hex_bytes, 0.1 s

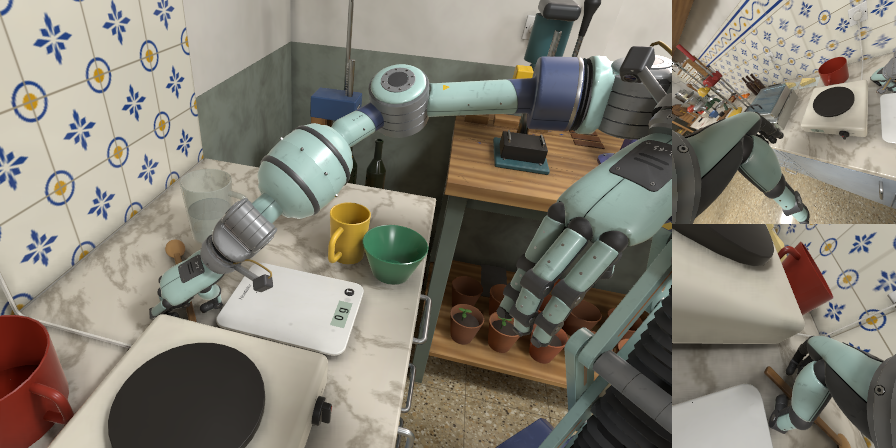R -224 568 540, -13 95 28, -91 0 -41, 20, tips 17 22 107, 17 71 108, 6 44 74, -10 40 66. L 203 247 279, 0 100 0, 87 0 50, 96, tips 15 12 123, 21 -106 124, 4 -106 125, -13 -107 122. Camera 567, 3 56 83, 100 -5 0

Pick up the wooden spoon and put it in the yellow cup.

7EF7FF7B9800800800CA2800800800800800800800800800800800800800800800800800800000800800800800800800800800800800800800
